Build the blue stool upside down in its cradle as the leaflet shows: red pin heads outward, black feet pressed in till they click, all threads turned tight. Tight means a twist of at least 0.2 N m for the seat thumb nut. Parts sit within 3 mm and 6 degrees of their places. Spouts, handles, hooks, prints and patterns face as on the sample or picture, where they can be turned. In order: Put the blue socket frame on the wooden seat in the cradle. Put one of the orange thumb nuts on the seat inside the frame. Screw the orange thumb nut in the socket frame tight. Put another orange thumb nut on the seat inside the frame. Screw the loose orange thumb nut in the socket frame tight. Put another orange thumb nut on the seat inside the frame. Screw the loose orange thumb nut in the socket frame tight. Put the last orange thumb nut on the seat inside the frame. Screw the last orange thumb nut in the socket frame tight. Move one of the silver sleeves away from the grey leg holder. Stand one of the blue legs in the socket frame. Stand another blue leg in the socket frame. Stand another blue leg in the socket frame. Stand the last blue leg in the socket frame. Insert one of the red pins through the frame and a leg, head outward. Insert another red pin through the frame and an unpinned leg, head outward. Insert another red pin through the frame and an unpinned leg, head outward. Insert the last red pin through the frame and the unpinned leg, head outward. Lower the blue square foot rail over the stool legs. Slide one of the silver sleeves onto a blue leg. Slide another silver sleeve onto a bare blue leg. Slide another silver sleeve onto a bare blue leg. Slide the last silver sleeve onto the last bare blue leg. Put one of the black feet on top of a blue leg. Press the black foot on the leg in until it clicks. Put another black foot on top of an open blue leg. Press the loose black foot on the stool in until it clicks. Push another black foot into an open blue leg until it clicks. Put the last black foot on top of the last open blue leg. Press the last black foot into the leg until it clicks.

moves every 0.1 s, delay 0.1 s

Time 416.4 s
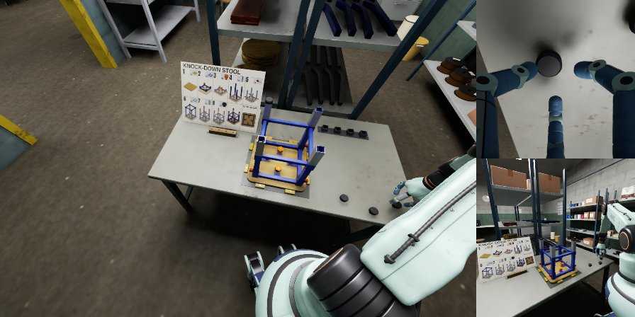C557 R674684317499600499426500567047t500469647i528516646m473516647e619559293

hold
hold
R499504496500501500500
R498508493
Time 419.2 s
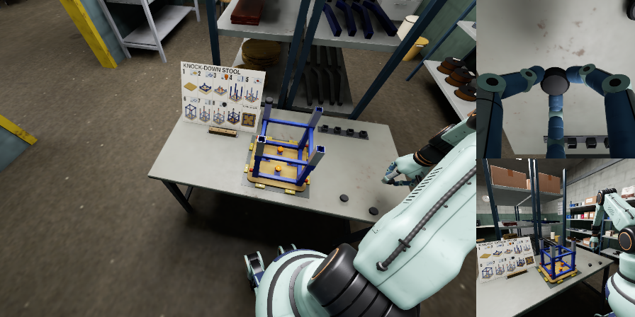C557 R652659334501600500426501568027t500478646i518511646m482511646e599539298

R466473530m521488488
R466472530t500517492i478487487
R466472529m522487487
R466473529
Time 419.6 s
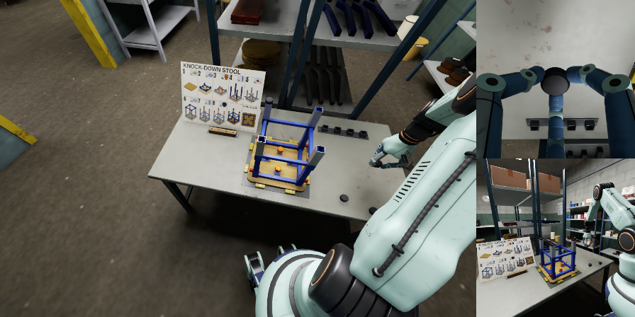C557 R637647347501600500426501568027t500478646i518511646m482511646e587532300

R466472530
R466471530
R466471528
R466471528
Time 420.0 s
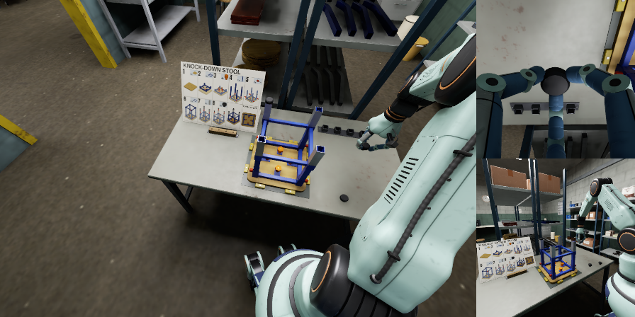C557 R622635360501600500426501568026t500478646i518511646m482511646e577528300

R466471529500499501500
R466472529
R466472529
R465473528
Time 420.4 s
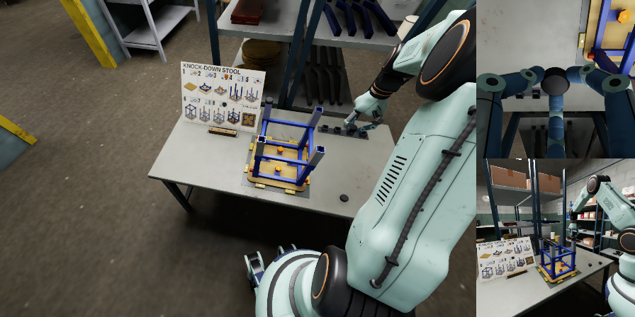C557 R607622373500600500426500567026t500478646i518511646m482511646e570527302

R464475528
R463478529
R462483529
R463489527
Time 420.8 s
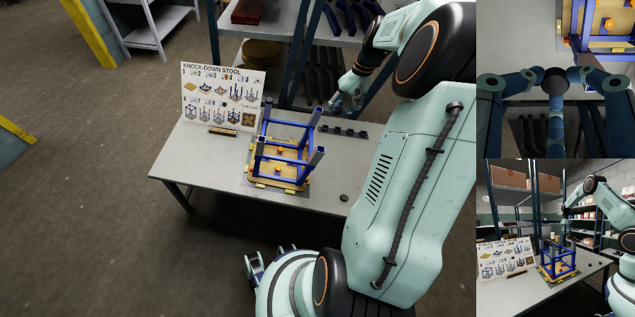C557 R591612385500600500426500567026t500478646i518511646m482511646e564529306

R471496520
R480501514
R490502507
hold
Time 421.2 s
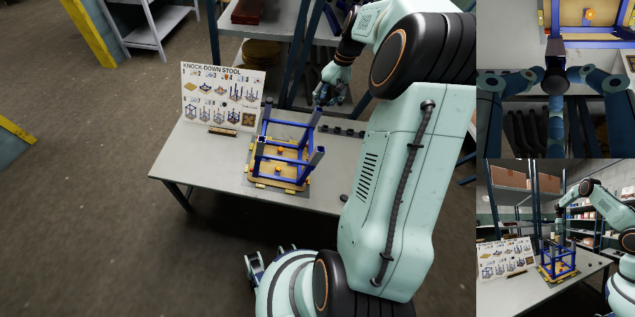C557 R581612392500600500426500567026t500478646i518511646m482511646e561532310

R500500500
hold
R500501500
R501506498499500501500
R502511496498500501500
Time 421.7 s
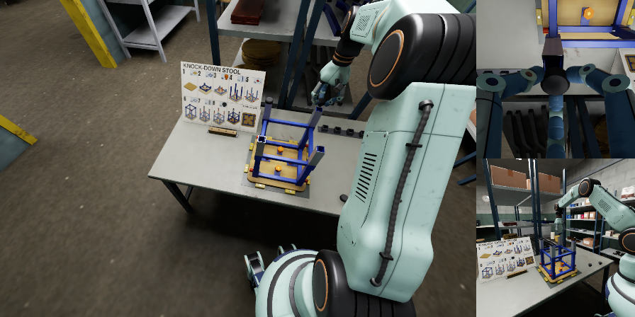C557 R581613392499600499426500567026t500478646i518511646m482511646e561532310

R502512497
R501511499
hold
R500502500
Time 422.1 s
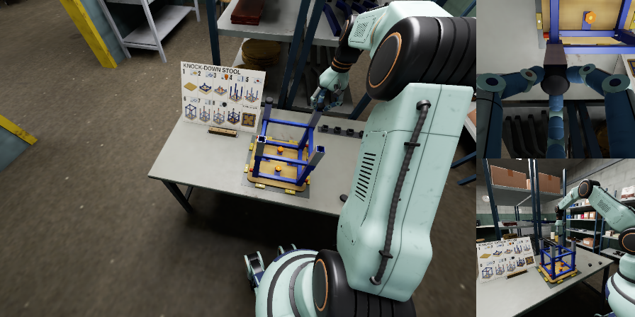C557 R582617391499600498426500567026t500478646i518510646m482511646e561533311

hold
hold
R500503500
R500506500
R500508500
